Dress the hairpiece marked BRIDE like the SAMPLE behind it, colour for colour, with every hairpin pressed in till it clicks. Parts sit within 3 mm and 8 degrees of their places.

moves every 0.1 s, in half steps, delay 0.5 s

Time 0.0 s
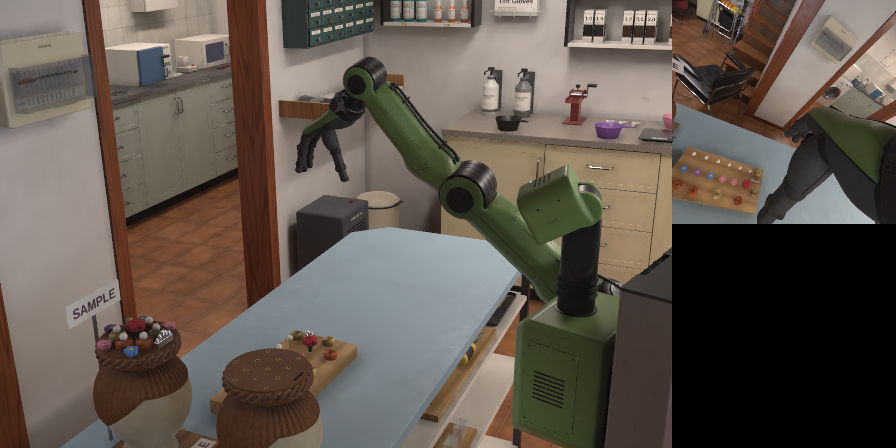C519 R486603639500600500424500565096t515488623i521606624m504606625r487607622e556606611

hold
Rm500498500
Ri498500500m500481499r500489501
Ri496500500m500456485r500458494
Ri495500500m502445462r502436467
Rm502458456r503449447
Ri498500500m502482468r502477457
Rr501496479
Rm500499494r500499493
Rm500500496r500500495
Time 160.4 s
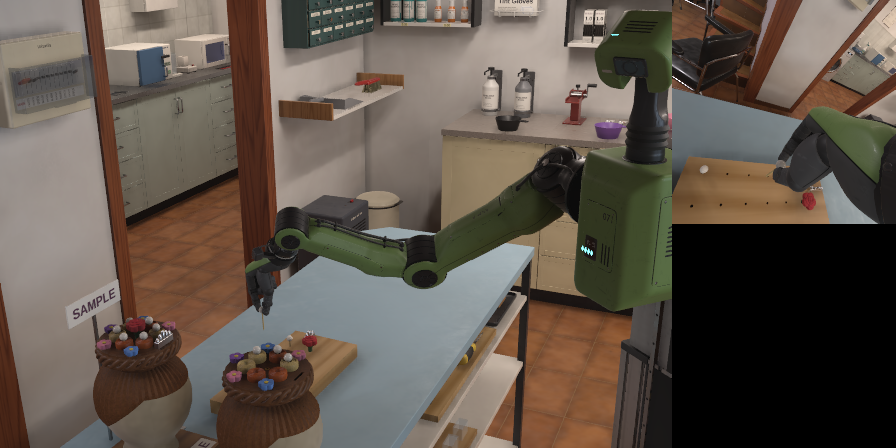C519 R451673631500600492433506574001t515535624i516558625m506544565r490541557e536651630

R500434379500454507500
R502436375502450508500
R506440373504448509500
R508450370506446510500
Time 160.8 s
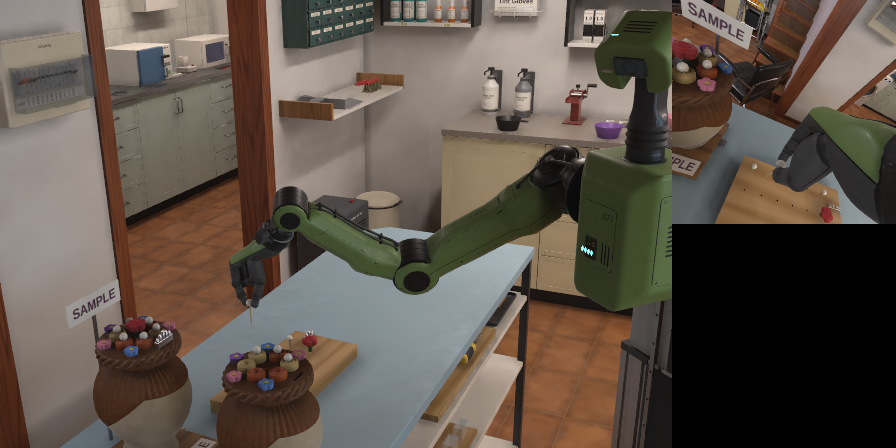C519 R449658607500599488414506551001t515535624i516558625m506544563r490542556e531648617

R511462369507444511500
R511486372510444511500
R511512383511448509500
R510532420509466505500
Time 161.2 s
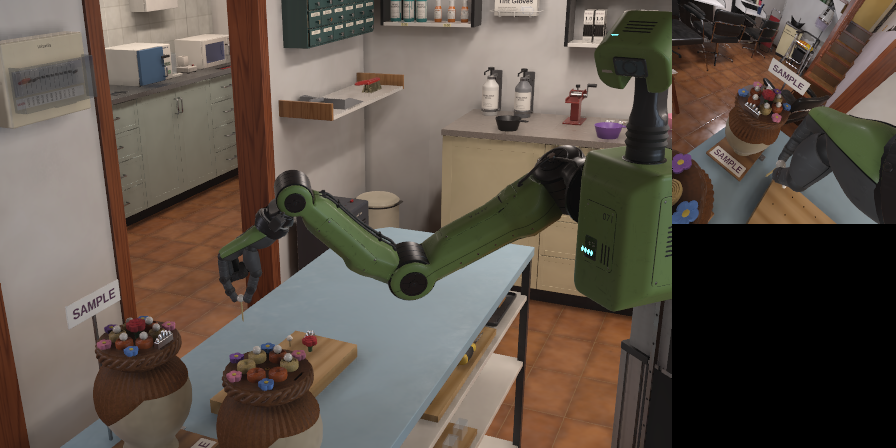C519 R449645581499599490401500517002t515535624i516558625m507545562r490543556e528643601

R505540461503484502500
R503528488
R502510497500498500500
R501500498500500500500
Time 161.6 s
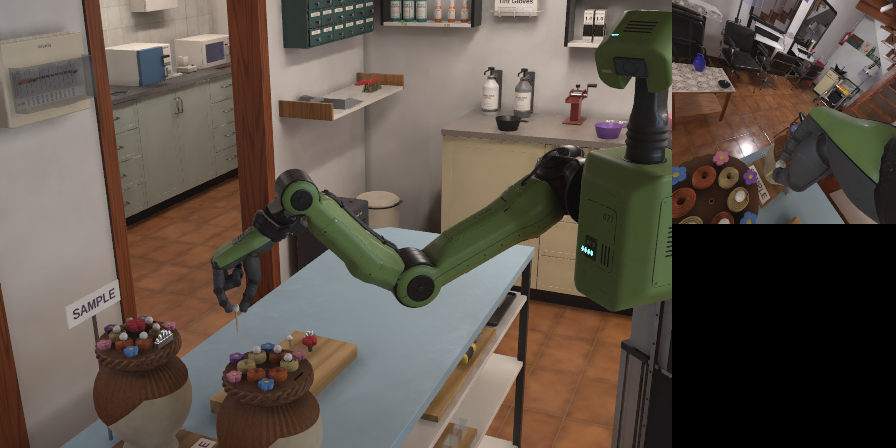C519 R451641555494600496403493477002t515535624i516558625m507545562r490543556e529641585

hold
hold
R499500502496504500500
R500500504494510499500
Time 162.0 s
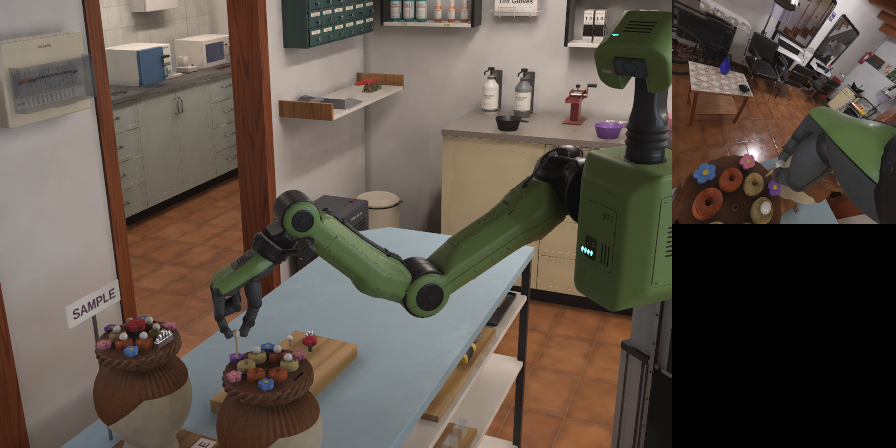C519 R452647550493600498405493469002t515535624i516558625m507545562r490543556e532643583

R500500504492512498500
R500500504491512499500
R500500504491512499500
R501500505491512499500
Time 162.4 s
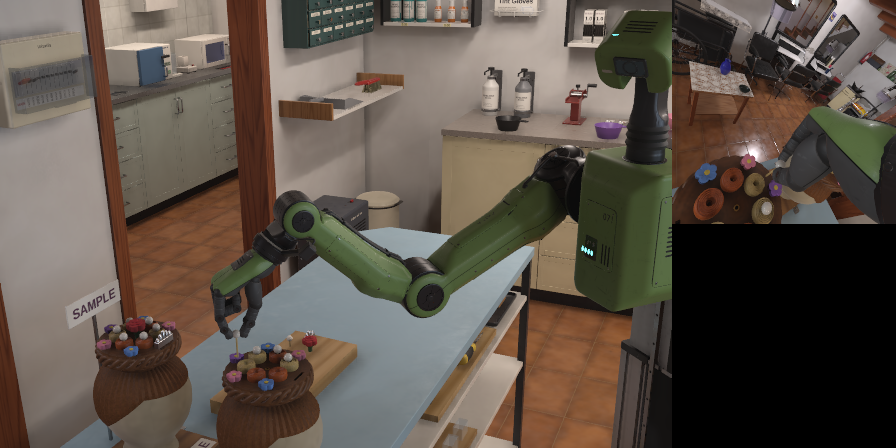C519 R452647549494600497405493469002t515535624i516558625m507545562r490543556e531643583

R501500505491512499500
R501502505490512501500
R500502504492510502500
R500502504493508500500
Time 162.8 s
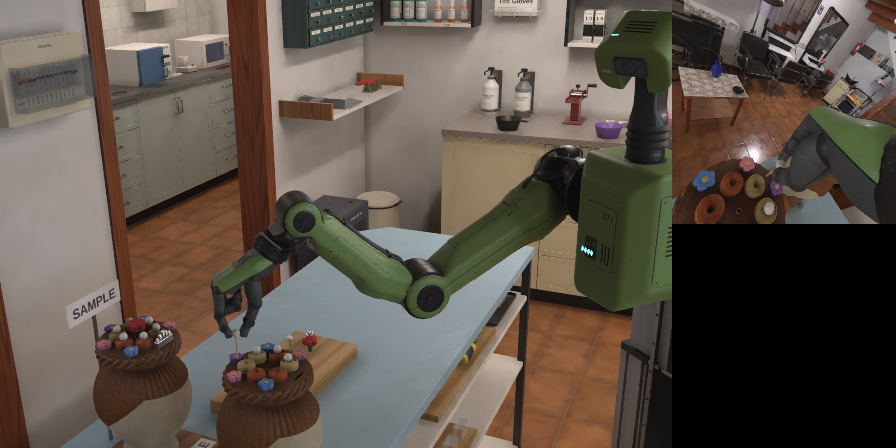C519 R452647550494599491402492479002t515535624i516558625m507545562r490543556e532644584

R501500503496506500500
hold
hold
R501500498504496500500
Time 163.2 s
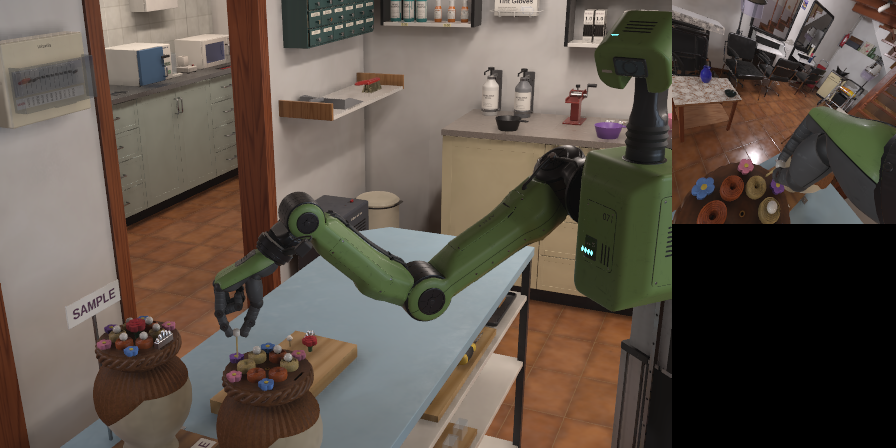C519 R452647551492599485401490488002t515535624i516558625m507545562r490543556e533646585

R499500497507490500500
R499498495510488499500
R499498495510488499500
R499498495509488501500
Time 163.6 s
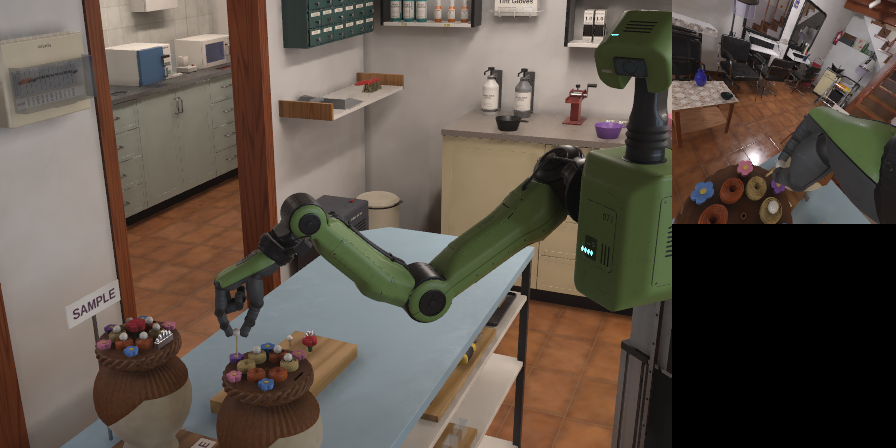C519 R452647552492598483401490491002t515535624i516558625m507545562r490543556e533647586

R500500496509488501500
R501500494509488501500
R501500494509488501500
R500500496509488501500
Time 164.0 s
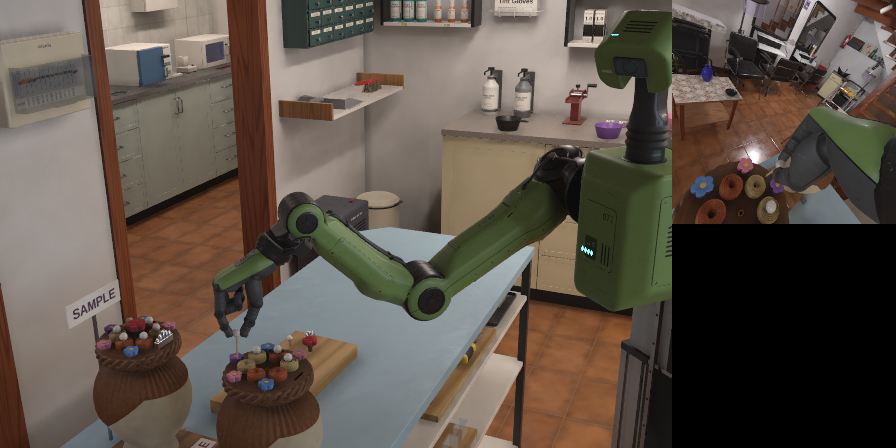C519 R452647551494599489402492483002t515535624i516558625m507545562r490543556e532645585

R500498496509490501500
R499498497504494500500
hold
hold
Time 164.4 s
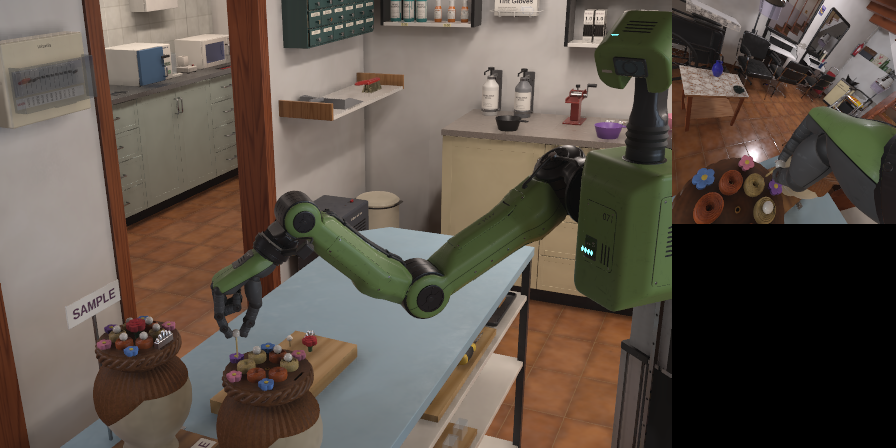C519 R452647550494600494404493475002t515535624i516558625m507545562r490543556e532644584

R512504496500498500500
R523510493500496500500
R520514493500496500500
R509516496
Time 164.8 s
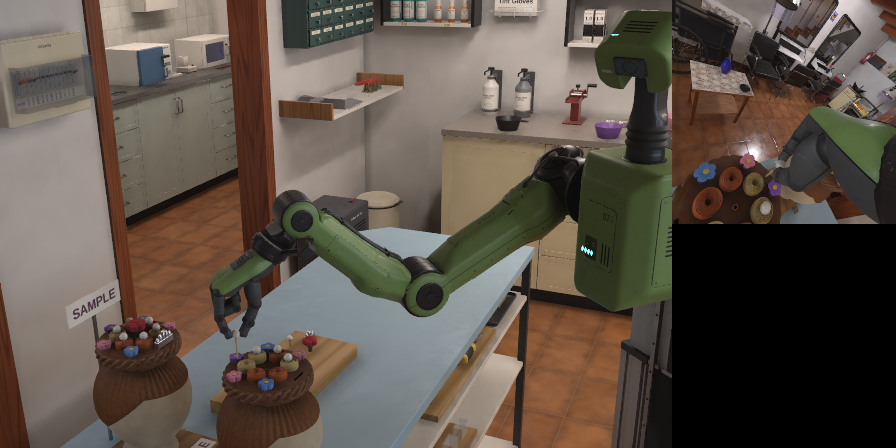C519 R452647550494600498405494469002t515535624i516558625m507545562r490543556e531643583

R502518497
R501518498
R501518498
R500516500
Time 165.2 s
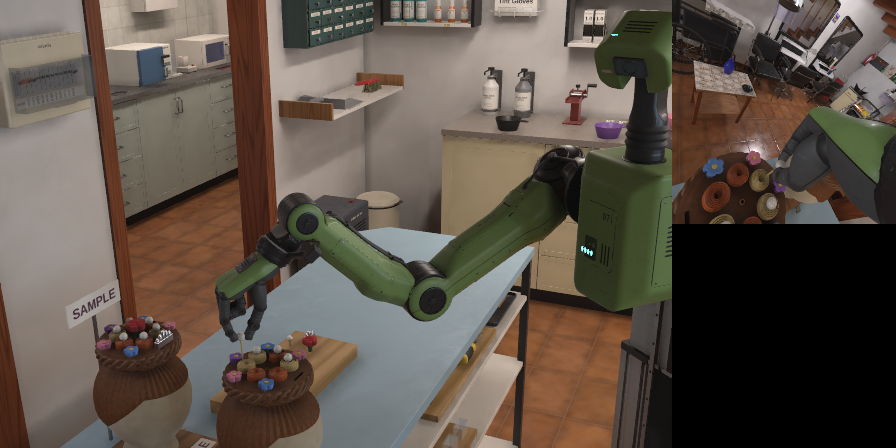C519 R455648549494600498406494467002t515535624i516558625m507545562r490543556e533646582

R500510500
R500508500
hold
hold
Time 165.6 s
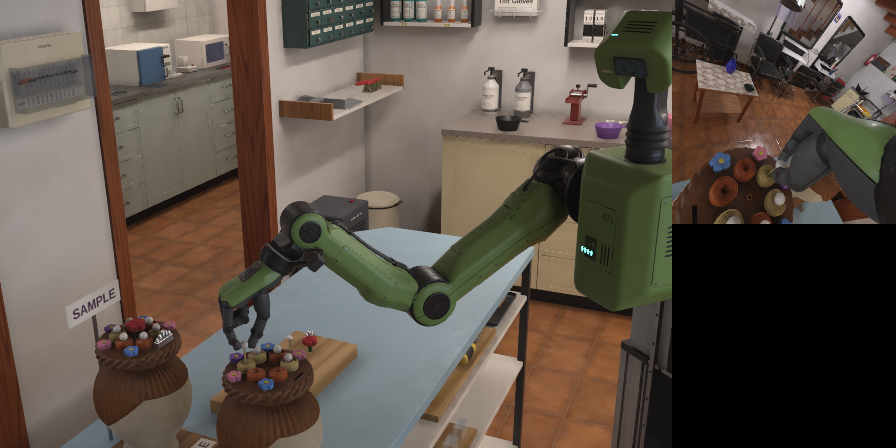C519 R455652548494600498406494466002t515535624i516558625m507545562r490543556e535648583

R500508500
R500514500
R500512500
hold
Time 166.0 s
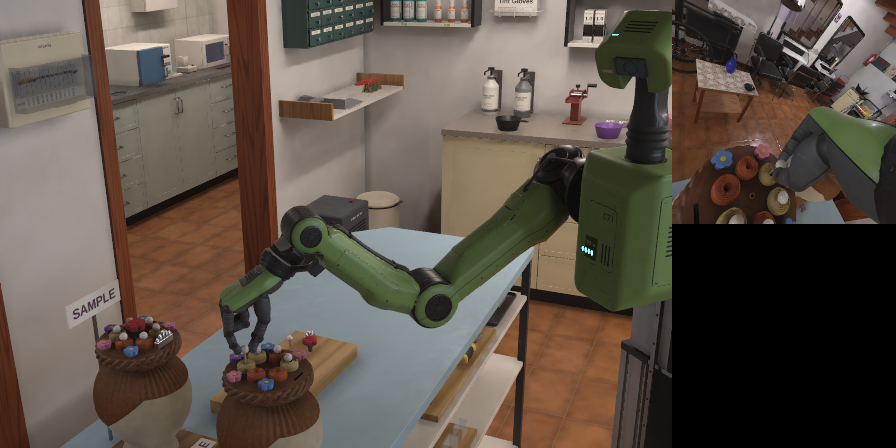C519 R455654548494600498406494466002t515535624i516558625m507545562r490543556e535648583

hold
R500506500t501505499i501495499
R500500500t500500501i500499500
R500486500t500498500i500501500
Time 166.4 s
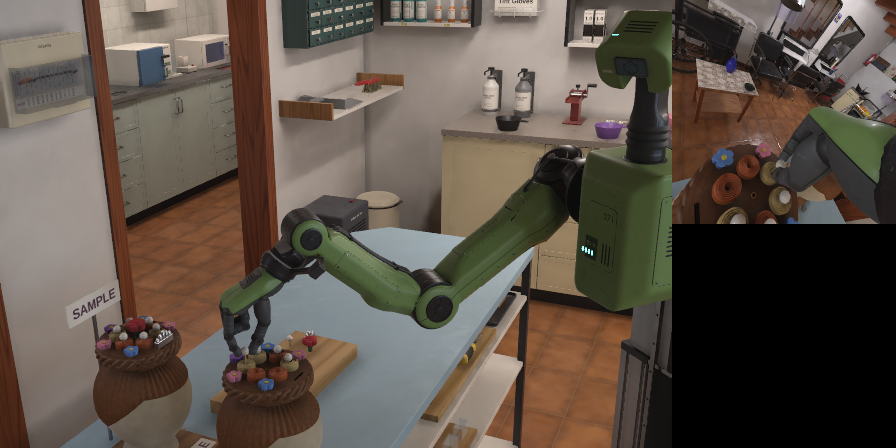C519 R455654548494600498406493466002t515535624i516558625m507545562r490543556e535649583

R503474502t500497500i500502500
R516470505
R525478508m500500501
R520490505t500499500i499502500m500500502r500498505
Rt500499500m500499507r500499505
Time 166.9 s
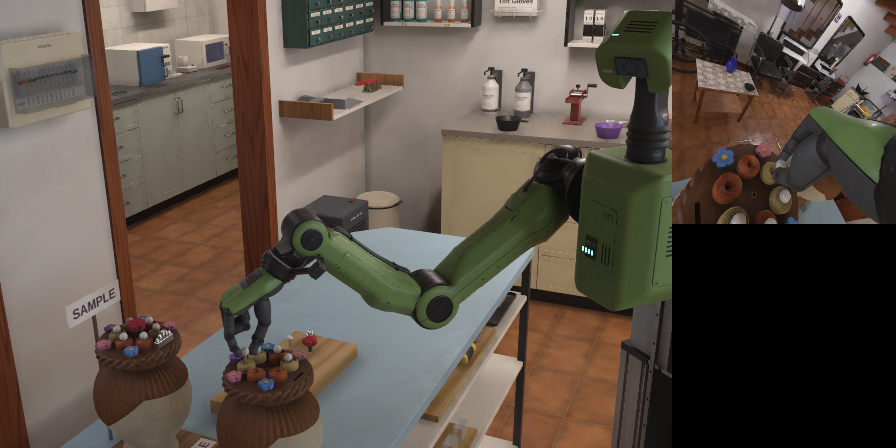C519 R455654548494600498406494466003t515534625i516559625m507545562r490543556e535649583

Ri499502500m500499504r500499505
Rt500499500i500501500m500499507r500499505
R500502500m500501504r500499505
R502504501r500499504
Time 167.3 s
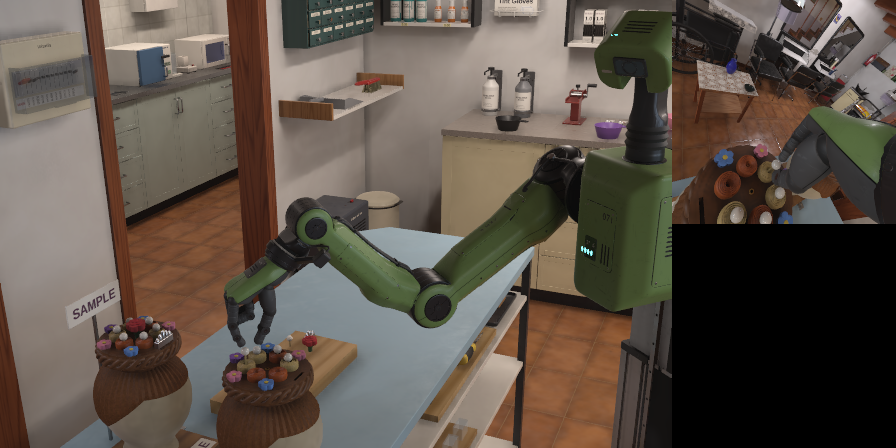C519 R459649550494600498406493466006t515532624i516561625m507545563r490543556e535649583

R500510500m500500502
R500516500
R500524500m500500502
R502536501m499500502
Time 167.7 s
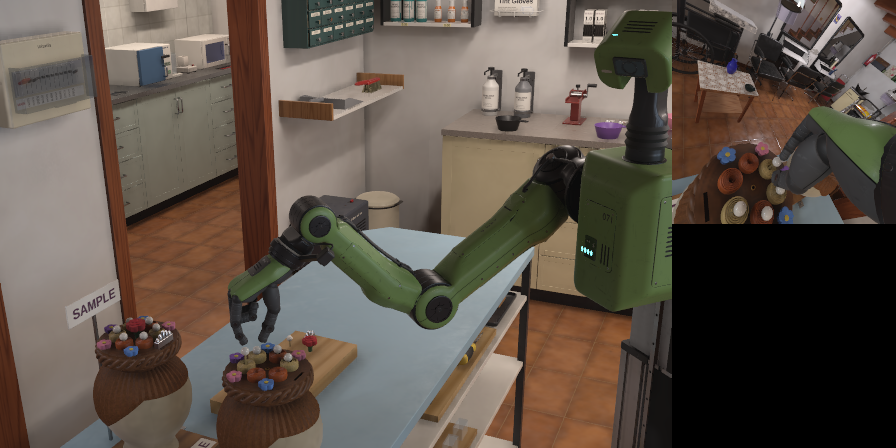C519 R459649550494600498406494466008t515531624i515563625m507544570r490541563e535649583

R500546500
R500536500
R502522501
hold
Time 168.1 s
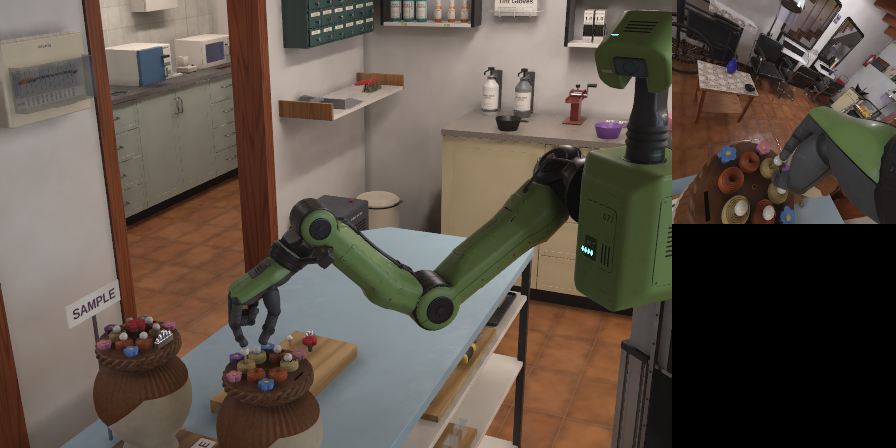C519 R459651550493600498406493466008t515530624i515563625m507544573r490540566e536650583

hold
R498500503t500494500i499505500
R496480511501504494500t500491500i499510500
R484464542496520495500i499510500
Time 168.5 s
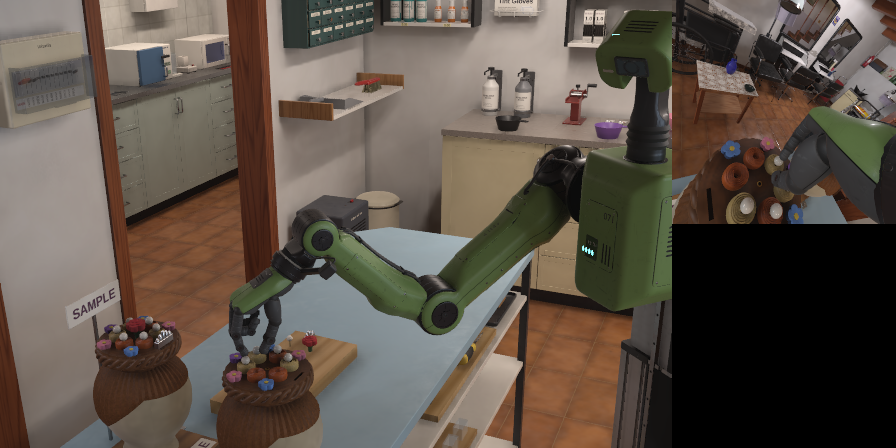C519 R459655549492600497406491466008t515530624i515564625m506544574r490540566e538653584

R476460579490538497500i500505500
R470482608489550496500i501500500
R468508620488556493500i500498500
R468534623492556490500
